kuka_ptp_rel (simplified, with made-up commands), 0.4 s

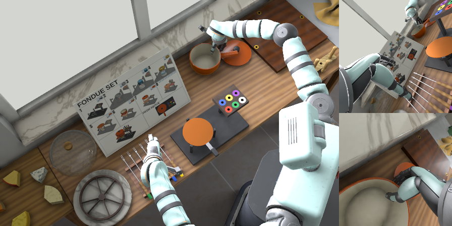R joints 103 73 -113 68 -104 87 -79, 582 -472 52, 18 31 -93, -35 -86 -36, 28, tips 13 19 104, 17 59 105, 3 60 105. L joints -52 143 71 93 148 -41 -15, 559 151 242, 12 -16 -98, -58 79 -20, 81, tips 13 10 103, 18 -89 104, 3 -90 105. Torso joints 185. Base. Camera 242 540 1558, 23 -37 -90, -89 -45 -5

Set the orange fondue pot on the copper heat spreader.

R: PTP_REL {A1 -0.08, A2 -0.10, A3 0.04, A4 0.13, A5 -0.03, A6 -0.08, A7 0.27}
R: GRIP(28.3)
